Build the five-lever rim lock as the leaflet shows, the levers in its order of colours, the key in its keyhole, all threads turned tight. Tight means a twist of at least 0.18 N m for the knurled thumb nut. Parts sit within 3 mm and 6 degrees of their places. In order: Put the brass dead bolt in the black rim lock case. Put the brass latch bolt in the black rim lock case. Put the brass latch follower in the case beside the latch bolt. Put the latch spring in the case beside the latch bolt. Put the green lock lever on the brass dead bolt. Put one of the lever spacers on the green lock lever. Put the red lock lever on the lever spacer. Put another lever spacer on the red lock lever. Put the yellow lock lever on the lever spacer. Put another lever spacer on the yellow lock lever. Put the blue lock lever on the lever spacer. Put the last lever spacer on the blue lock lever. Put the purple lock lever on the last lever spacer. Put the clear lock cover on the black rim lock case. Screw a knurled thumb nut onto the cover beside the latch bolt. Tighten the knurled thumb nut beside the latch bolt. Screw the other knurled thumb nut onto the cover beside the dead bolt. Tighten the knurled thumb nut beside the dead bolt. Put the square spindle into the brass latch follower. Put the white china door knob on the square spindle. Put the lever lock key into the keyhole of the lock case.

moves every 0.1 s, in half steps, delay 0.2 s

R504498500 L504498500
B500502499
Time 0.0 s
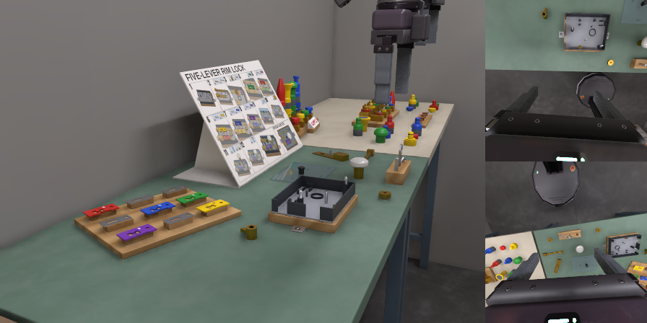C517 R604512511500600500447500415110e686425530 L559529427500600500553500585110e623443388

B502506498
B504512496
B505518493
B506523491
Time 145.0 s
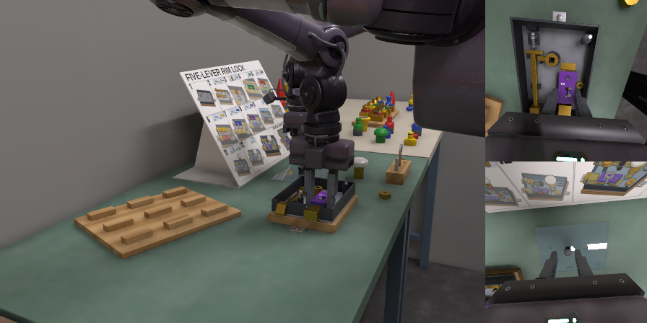C517 R535582520500600500547500588034e605486519 L536584450501600500588500452030e481483413

hold
R504494500 L501490498
R508486502 L501472498
R510488503 L496456498
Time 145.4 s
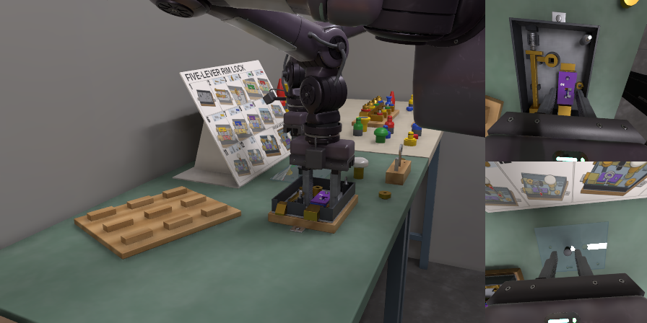C517 R535582520500600500547500588034e605486519 L536584451501600500588500452039e481483413

R506504501 L486448497e495464475
R503510499 L462450492
R501506498 L430458487
L404470482
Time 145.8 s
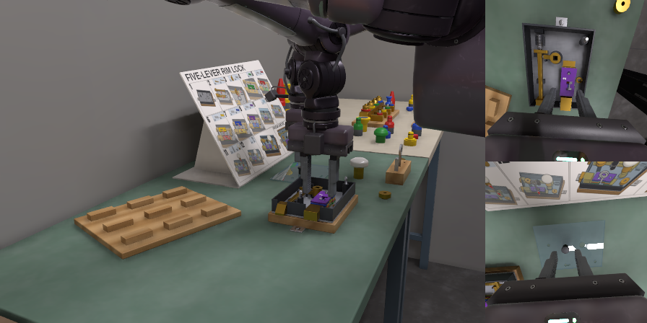C517 R537581521500600500547500588034e606486519 L535576450501600500588500452039e481478410

L390482477
L388490478e485500411
L388496478e492504424
L389500479e495508435
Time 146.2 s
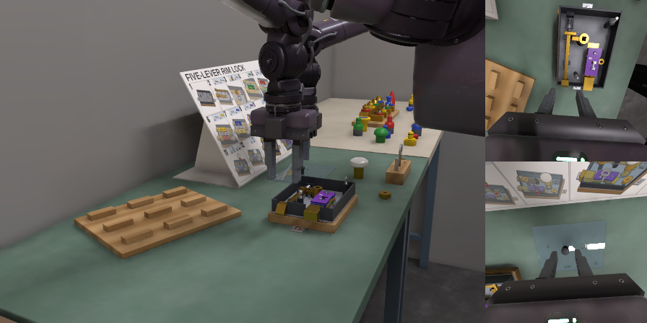C517 R537582521500600500547500588034e606486519 L515569447501600500588499452039e475475390

L391504480e498510447
L401504483e500506464
L418504485
L440504490
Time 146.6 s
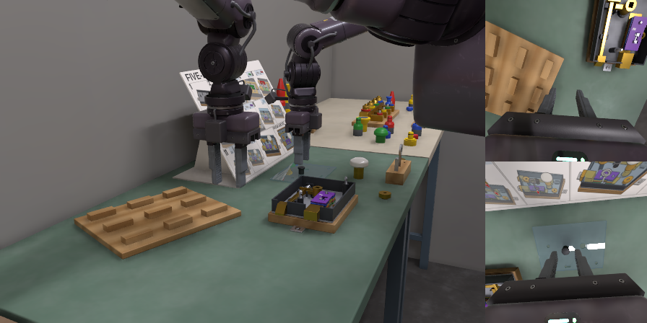C517 R537582520500600500547500588034e606486519 L490569442501600500588499452039e474476374

L462504492
L479502496
hold
L503498499
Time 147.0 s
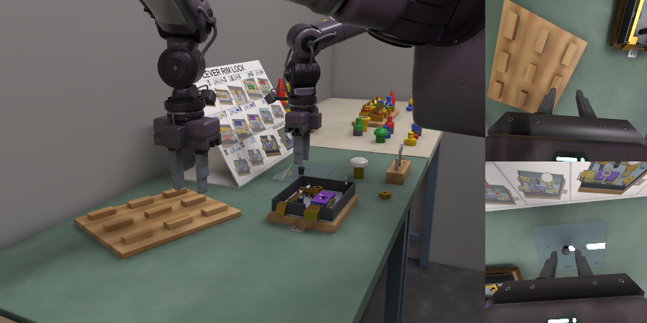C517 R536582520500600500547500588034e606486519 L475570440501600500588499452039e474477370

hold
hold
hold
hold
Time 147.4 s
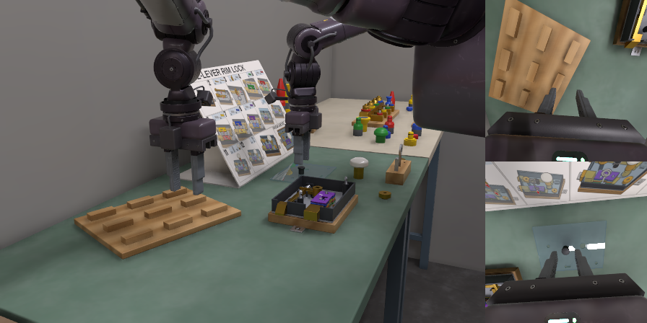C517 R536582520500600500547500588034e606486519 L474571440501600500588500452039e474478369

L504498502
hold
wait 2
R503514499
R501528498
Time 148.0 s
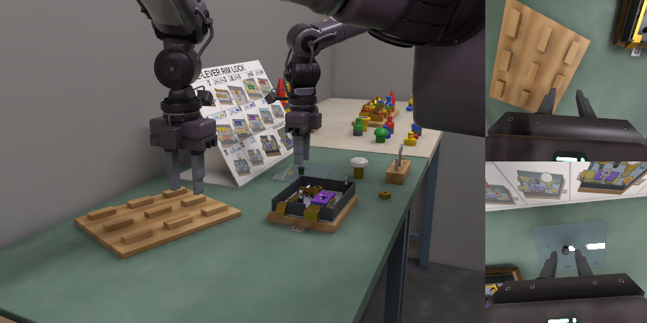C517 R536582520500600500547500588034e606486519 L474571440501600500588500452039e474478370

R501532498
R503524499
R504512497
R503502499
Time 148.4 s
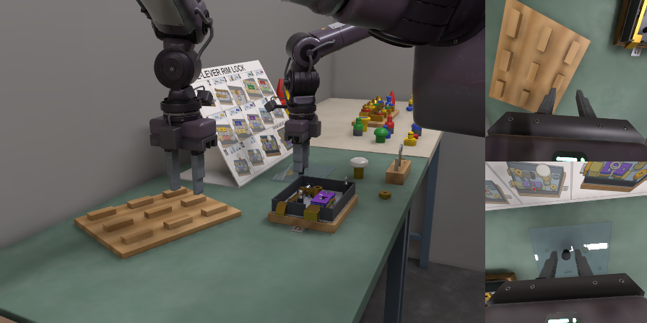C517 R536588520500600500547500588034e605489519 L474571440501600500588500452039e474478370

hold
R503498499500500500466
hold
hold
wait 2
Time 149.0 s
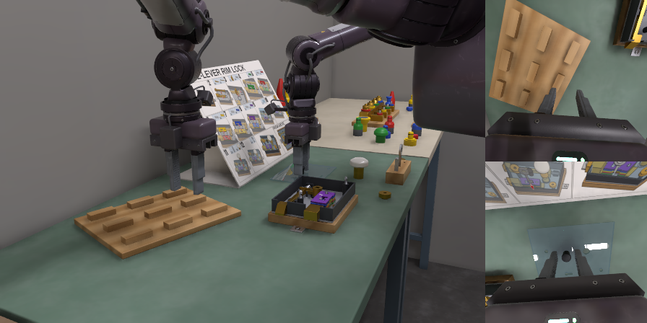C517 R536589520500600500547500588034e604490519 L474571440501600500588500452039e474478370

hold
hold
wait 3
R503482499
R503464495
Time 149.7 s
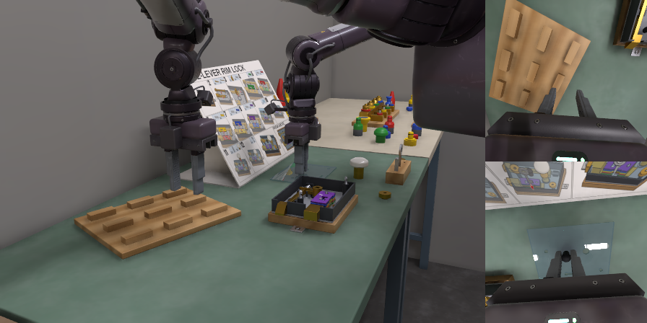C517 R536589520500600500547500588016e604490519 L474571440501600500588500452039e474478370

R502446474e501466498
R500436451e496450494
R499440423e488446487
R498452402e480454483
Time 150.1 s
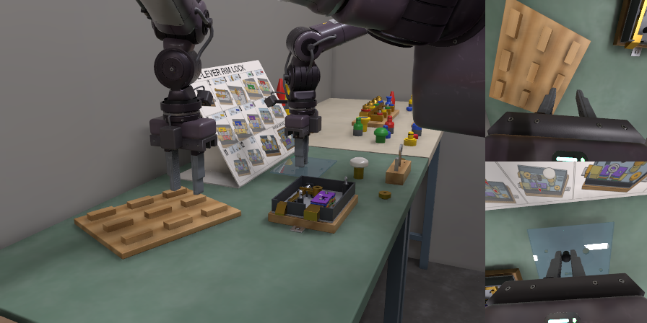C517 R536582518500600500547500588016e606486519 L474571440501600500588499452039e474478370

R498464391e473470482
R497472388e465472476
R498482389e459474470
R499486387e458486472
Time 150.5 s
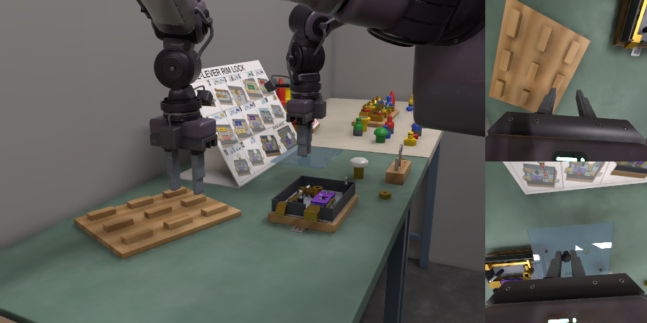C517 R535571498500600500547500588016e602476516 L474571440501600500588500452039e474477370

R498492389e451500468 L503496499
R497498397e451506468
R498504416499500502500e460510473
R499510436e465502471
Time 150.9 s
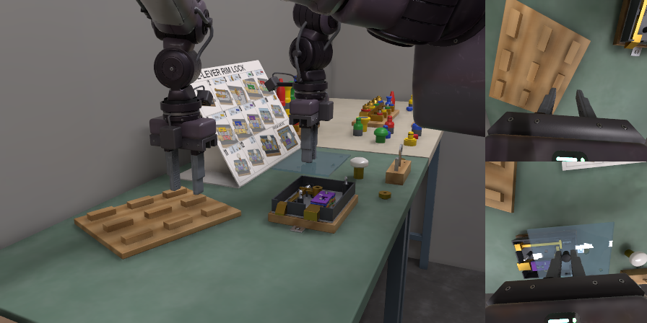C517 R534568473500600500547499588016e593472509 L474571440501600500588500452039e474477370

R502518465e476496477
R504520488e487496486
R504512497
hold
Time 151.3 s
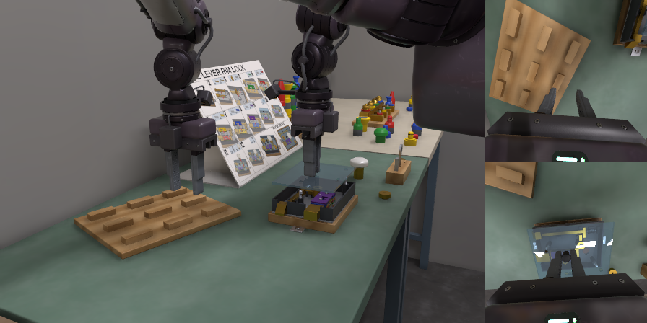C517 R533571459500600500547500588016e585472503 L474571440501600500588500452039e474477370

hold
hold
R503500499
R501504498
R501508498
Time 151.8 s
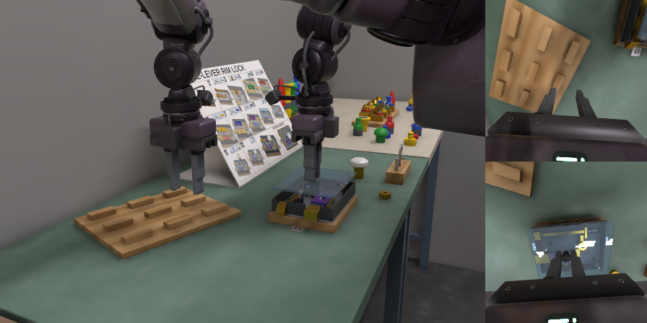C517 R533573459500600500547500588016e585472503 L474571440501600500588500452039e474477370

R503510499
R502510501
R502508501
R503508499
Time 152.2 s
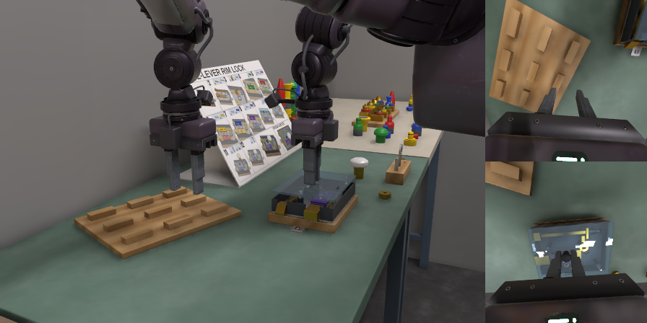C517 R533575458500600500547500588016e584473502 L474571440501600500588500452039e474477370

R503508499
R504506500
R504502500
hold
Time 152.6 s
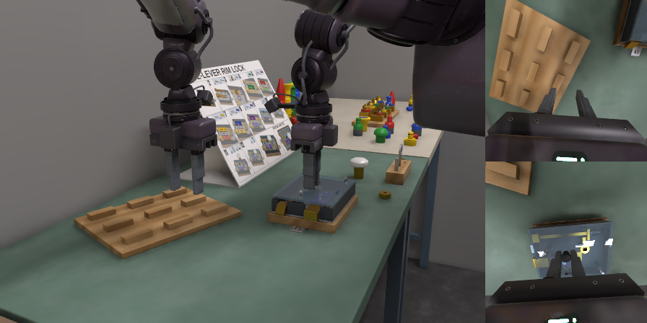C517 R533577458500600500547500588016e583475502 L474571440501600500588500452039e474477370

hold
R503500499500500500510
R503500499500500500506
hold
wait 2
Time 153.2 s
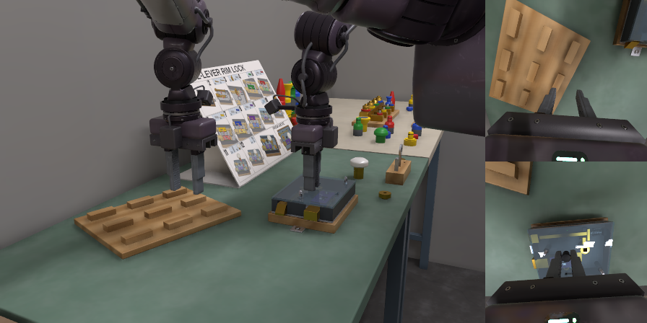C517 R533577458500600500547500588016e583475502 L474570440501600500588500452039e474477370

hold
R502490501
R502472501
R513466505500496500500
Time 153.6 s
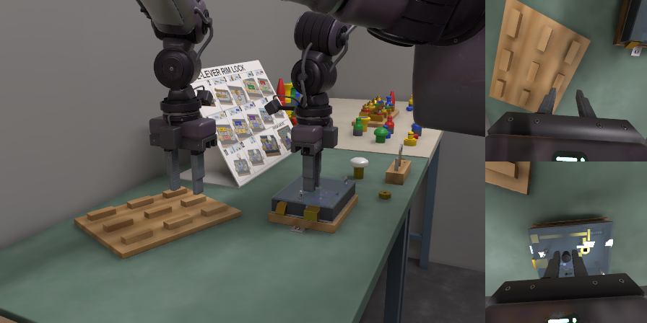C517 R533577458500600500547500588022e583475502 L474571440501600500588500452039e474477370

R530472511500488500500
R551482519500476500500
R569490528500464500500
R577498533500454500516
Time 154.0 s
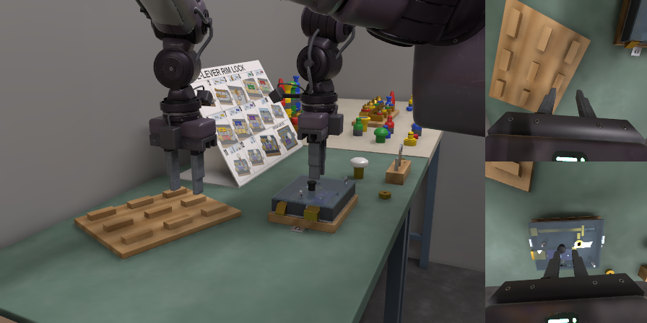C517 R537571460500600500541500591022e587471504 L474571440501600500588500452039e474477370

R580502532500448500500e560476528
R578506531501446498500
R576512532501446498500
R574518531498446499500
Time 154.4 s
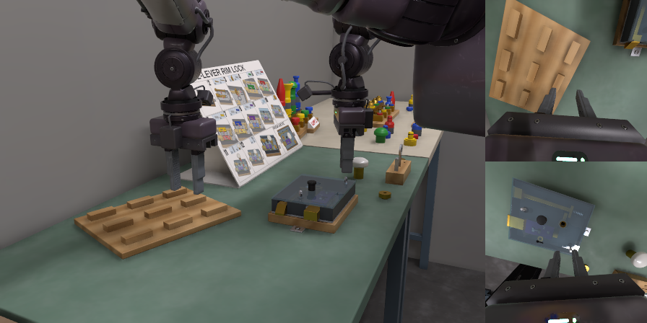C517 R554571467500600500506500600022e599467511 L474571440501600500588499452039e474477370

R576522532500450500500
R569530528500456500500
R554538521500466500500
R536538514500478500500e521538515
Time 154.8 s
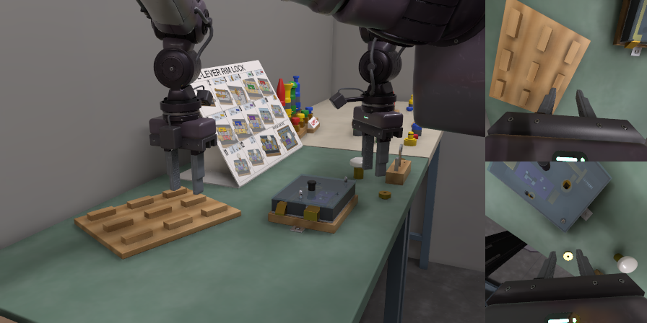C517 R570576474500600500467500594038e613465517 L474570440501600500588500452039e474477370

R517534506501488498500e508542515
R505522503
R501508498
hold
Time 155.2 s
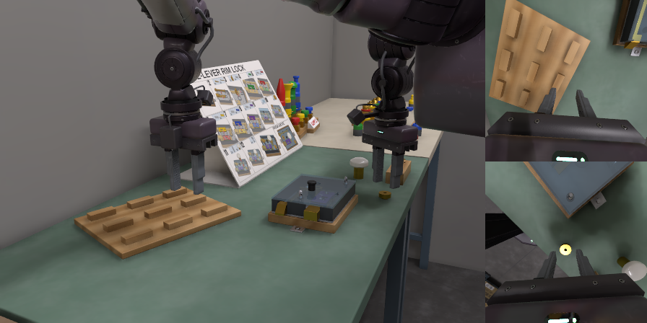C517 R576584477501600500453500589038e618472521 L474571440501600500588500452039e474478370

hold
R503500499
R503506499499498502500
R501518498
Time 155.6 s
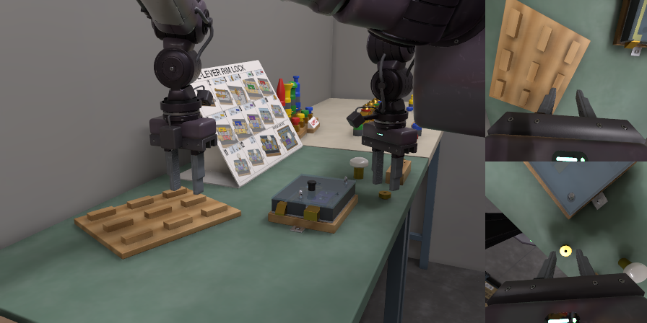C517 R576584477501600500454500589038e618473521 L474570440501600500588500452039e474478370

R501524498499498502500
R503524499
R503516499
R503506499
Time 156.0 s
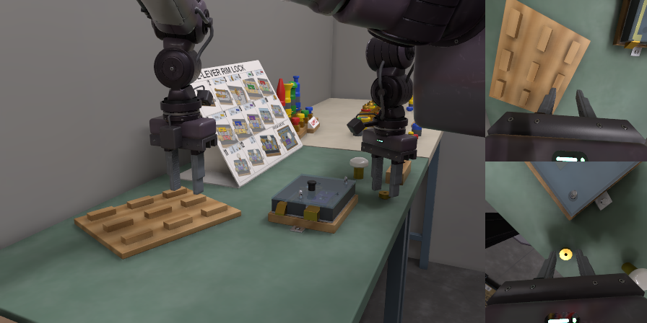C517 R576588477500600500452500588038e617476521 L474571440501600500588500452039e474478370

hold
hold
R503498499500500500461
hold
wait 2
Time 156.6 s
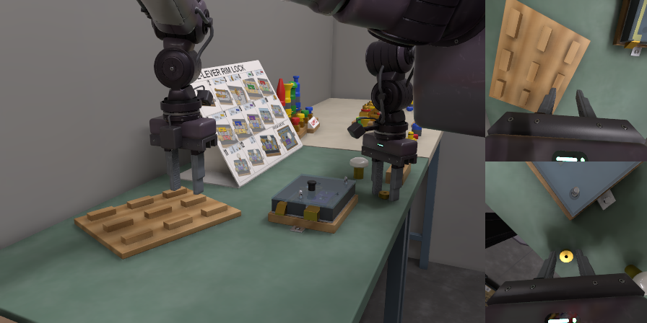C517 R576590476500600500452500588038e616477521 L474570440501600500588500452039e474478370

hold
hold
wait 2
R500484500500498500500
R499464497500494500500
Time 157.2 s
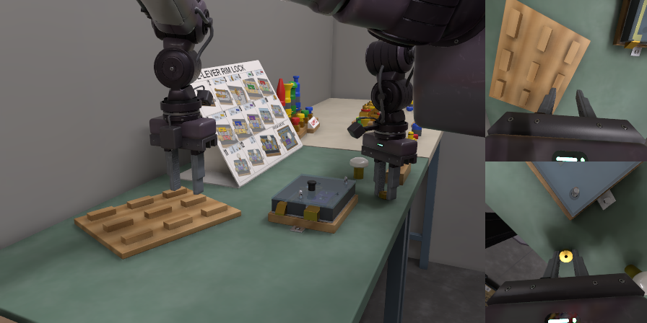C517 R576590476500600500452500588024e616477521 L474571440501600500588500452039e474478370

R487446491500486500500
R472436484500476500500
R455440475500464500500
R441448465500456500500
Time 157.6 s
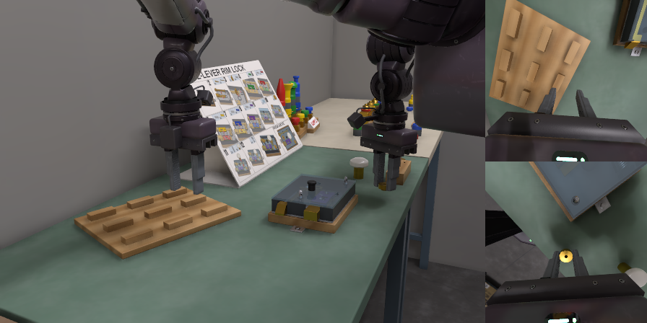C517 R574583476500600500447500585024e617473520 L474570440501600500588500452039e474478370

R434458462500454500500e440468465
R431466463500452500500e439472462
R430476462499450502500e439482462
R431482460499450502500
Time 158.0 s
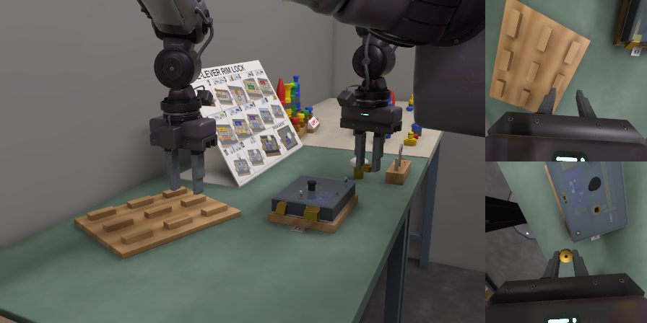C517 R562571469500600500424500565024e607464514 L474571440501600500588500452039e474478370

R431486460499452502500
R428490461500454500500
R426496460500456500500
R430504462499460502500
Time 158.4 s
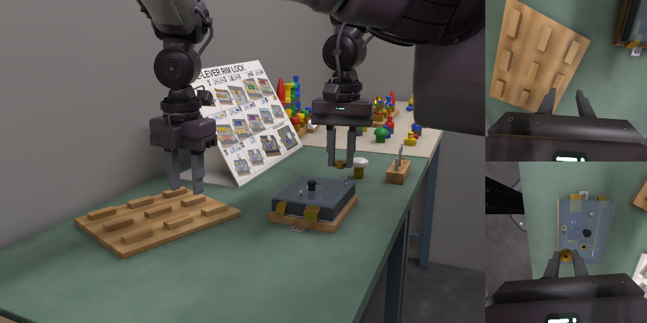C517 R546567460500600499405500532024e594461505 L474571440501600500588500452039e474477370

R442516468499470502500
R456526475499478502500
R478528486499488502500
R496524495502496501500
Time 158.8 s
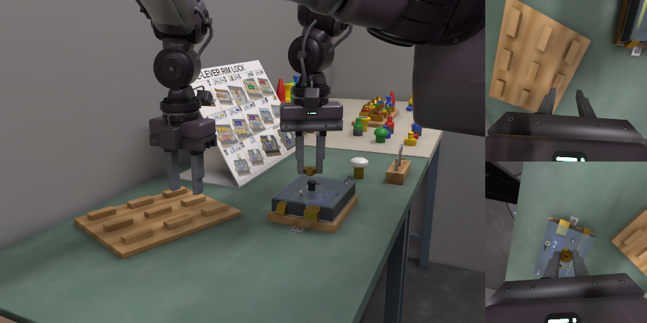C517 R530568452501600499400501503024e581462494 L474571440501600500588500452039e474477370

R503514499
hold
hold
hold
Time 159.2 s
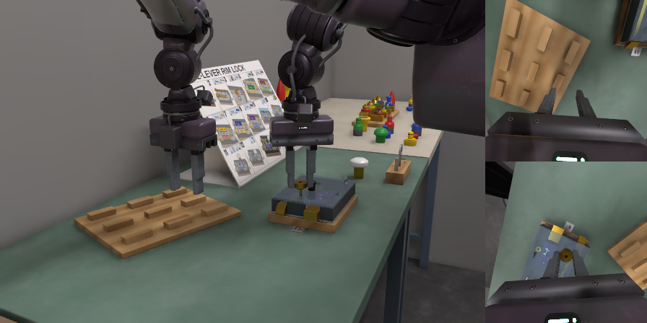C517 R526574450500600500400500497024e577465491 L474571440501600500588500452039e474477370

R504500502
R504504502499500502500
R504508502
R504508500
R504508500
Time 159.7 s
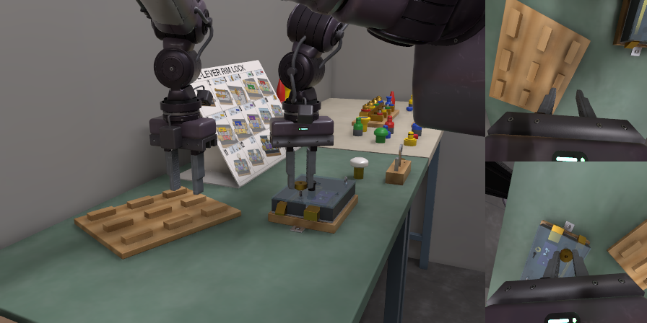C517 R527574451500600499400500497024e577465491 L474571440501600500588500452039e474477370

R503510499
R504508500
R503498499
R504498500
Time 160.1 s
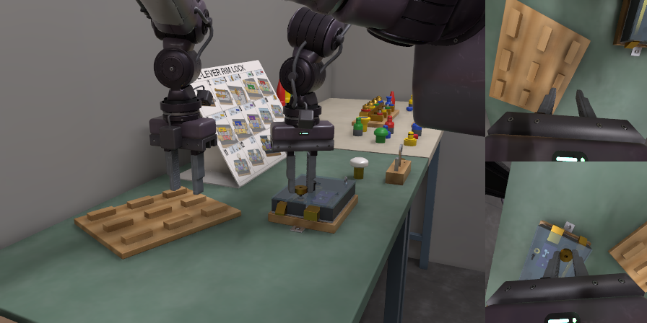C517 R527576451500600499400500497023e577467491 L474571440501600500588500452039e474477370

hold
hold
hold
hold
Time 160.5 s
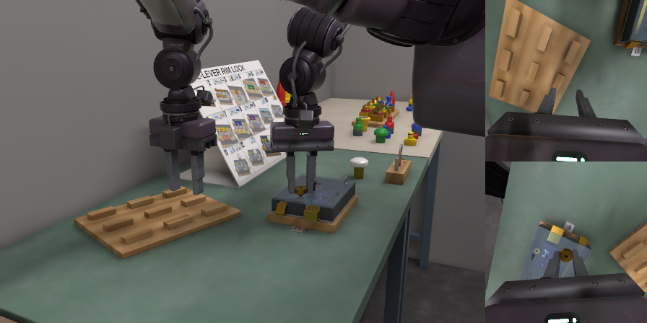C517 R527576451499600499400499497023e577467491 L474571440501600500588499452039e474477370

R504498500500546500500
R504498500500594500500
R504498502498610499500
R504498502498610499500
R502498501500610500500
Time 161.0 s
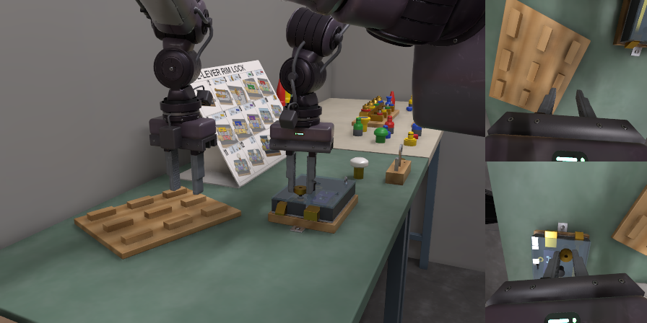C517 R527576451499600499409500541023e577470493 L474571440501600500588500452039e474477370

R502498501500610500500
R501498503500610500500e499526506
R501498503500610500500e498504499
R503498504500610500500e497498496
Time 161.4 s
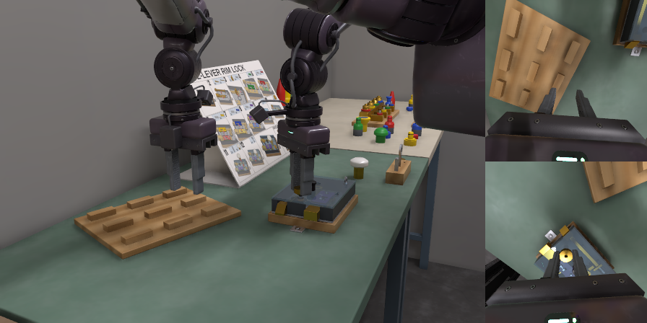C517 R527576450499600500469500595023e578478497 L474570440501600500588500452039e474477370

R503498504500610500500e497500496
R503498504500612500500e497500496
R502498505500612500500e496504495
R502498505500610500500e495498493
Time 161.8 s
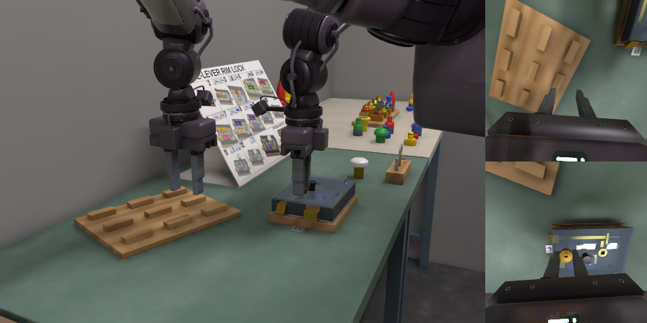C517 R527576450499600500551500586023e577479497 L474571440501600500588500452039e474477370

R504498506502610501500e497500496
R504500506502610501500e496496494
R504500506500610500500e496496494
R504500506503610499500e497496496
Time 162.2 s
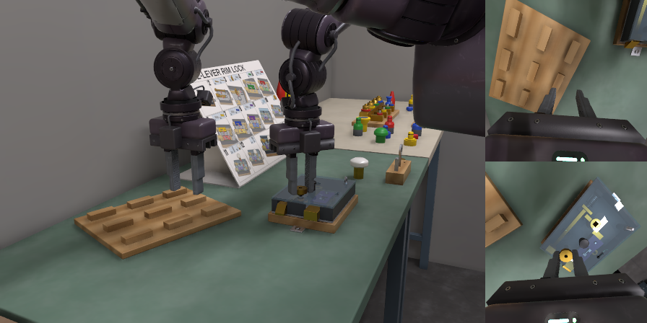C517 R527576450500600501598500520023e577479497 L474571440501600500588500452039e474477370

R504500505503612499500e496506498
R506500505501612498500e498502499
R506500505501610498500e499494497
R506500505501610498500e500500500
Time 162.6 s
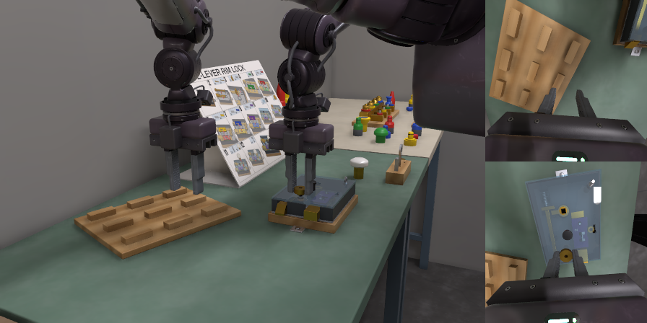C517 R526576450501600500580500440023e577479496 L474570440501600500588500452039e474477370

R507500504501610498500e498504499
R507500504501610498500e498506499
R507500504501602498510e499514502
R507500504501564498509
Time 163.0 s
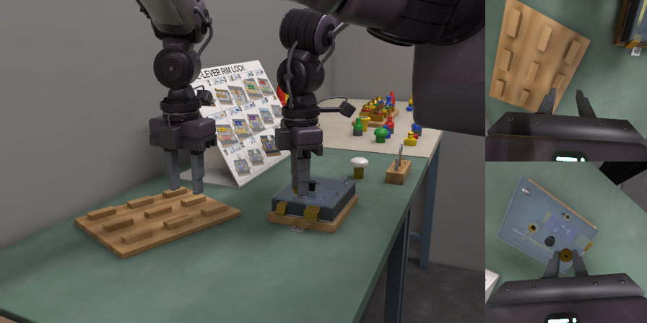C517 R526577450501600499508499400023e577479497 L474570440501600500588500452039e474477370

R507500504501522498500
hold
hold
hold
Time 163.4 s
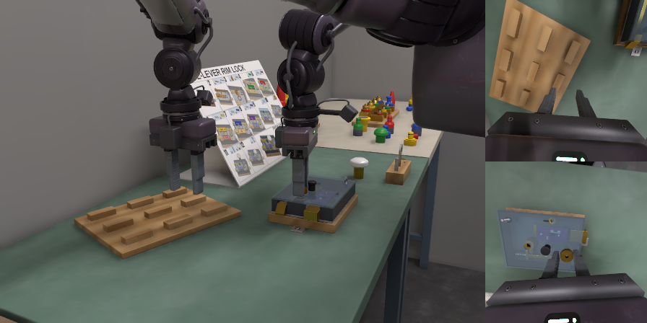C517 R527577451501600500469500405033e577481498 L474571440501600500588500452039e474477370

R502498496500492500500
R502498496500450500500
R503498499500406500500
R504498500500388500500e497462485
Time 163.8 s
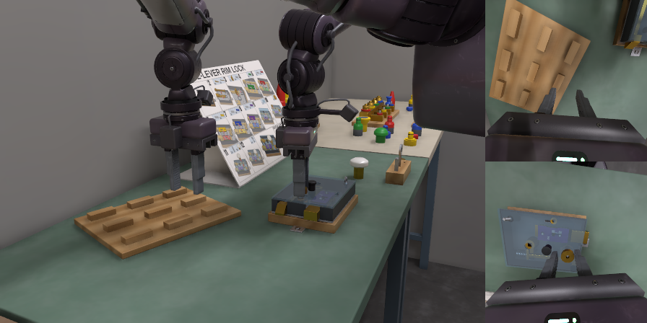C517 R527577451501600500477500403032e577481497 L474571440501600500588500452039e474477370

R503498499500384500500
R502498501500382500500
R503500499500384500500e496464478
R502498501500384500500
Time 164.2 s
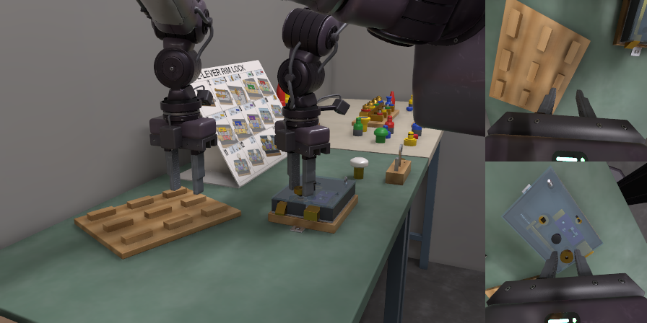C517 R527577451501600501558500418032e576474494 L474570440501600500588500452039e474477370

R503498499500384500500
R503498499500384500500e499464475
R502498501500384500500e499478484
R504498500500384500500e500494496
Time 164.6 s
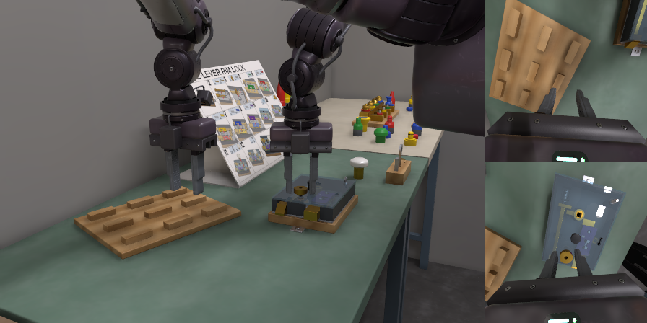C517 R527577451500600501600500494032e576466489 L474571440501600500588500452039e474477370

R504500500498384499500e501496498
R502500501500384500500e500500500
R500498500500384500500e499498497
R503498499500384500500e499498497
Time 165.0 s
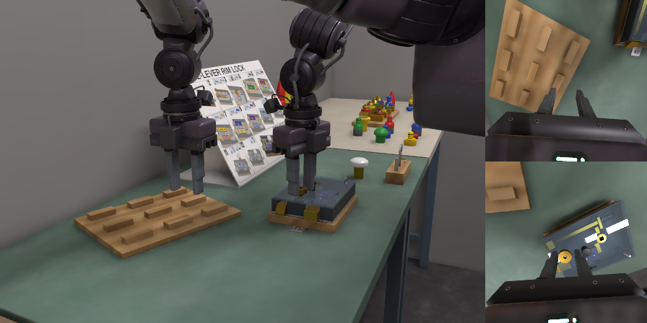C517 R527577451500600501568499573032e576462487 L474571440501600500588500452039e474477370

R503498499499384502500e501498498
R503498499499384502500e500496496
R503498499500384500500e499498497
R503500499500384500500e497504501
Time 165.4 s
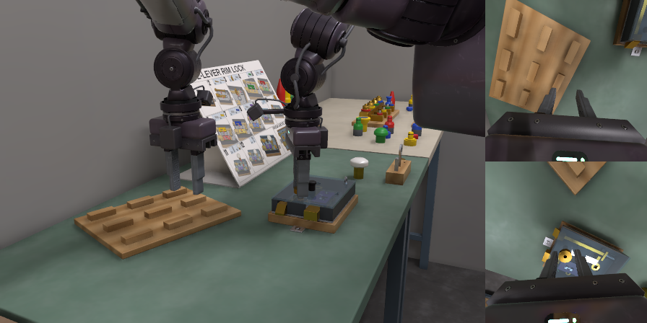C517 R527577451499600500486500599032e576461487 L474571440501600500588500452039e474477370

R503500499500384500500e498502499
R504498500500384500500e498502499
R504498500500382500500e499504502
R503498499500384500500e497506501
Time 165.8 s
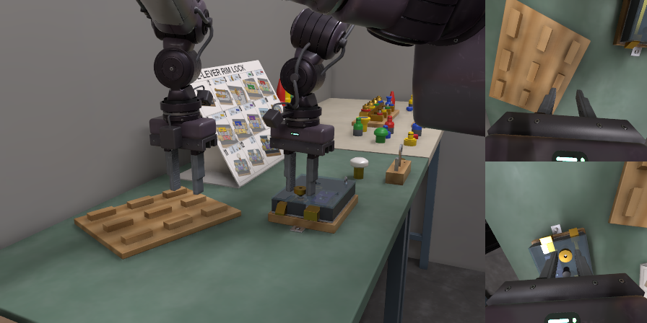C517 R527577451499600499414500551032e576461486 L474571440501600500588500452039e474477370

R503498499500384500500
R503500499500382500500e496480473
R503498499500392500500
R504498500500434500500
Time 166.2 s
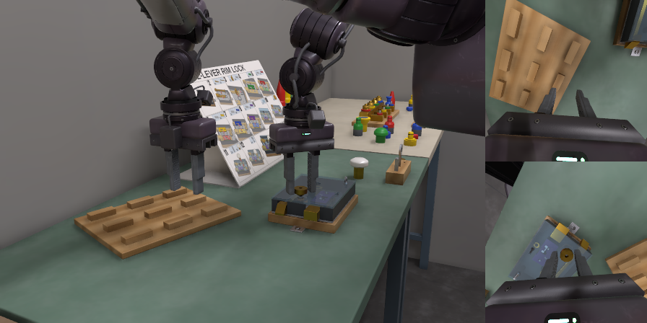C517 R527577451500600499406500465032e576460485 L474571440501600500588500452039e474477370

R504498500500476500468
R504500500
hold
hold
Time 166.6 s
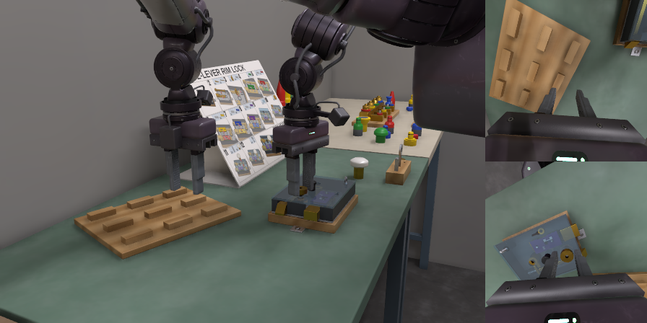C517 R527577451501600499428500430032e576456481 L474570440501600500588500452039e474477370

hold
hold
hold
hold
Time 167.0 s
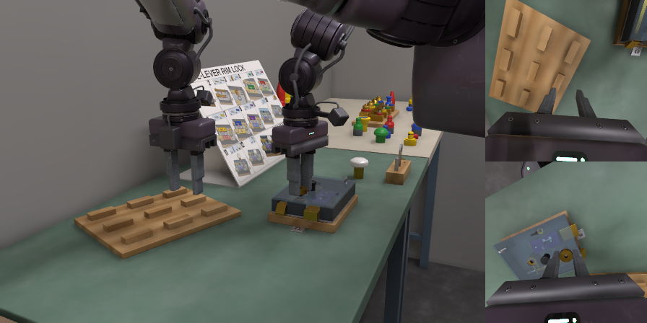C517 R527577451500600499428499430025e576456481 L474571440501600500588499452039e474477370

R505498503500550500500
R504498500500598500500e500546545
R504498502501614498500
R504498502500616500500
R504498502500616500500
